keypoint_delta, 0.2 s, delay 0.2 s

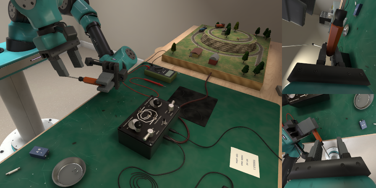R -190 269 477, 31 94 -11, -54 8 -84, 44. L -103 335 492, -28 0 -96, 0 100 0, 17. Camera 465, 3 60 80, 100 -4 0

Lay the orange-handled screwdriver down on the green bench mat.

R519514538478507517509498502 L500500500500483500500517500
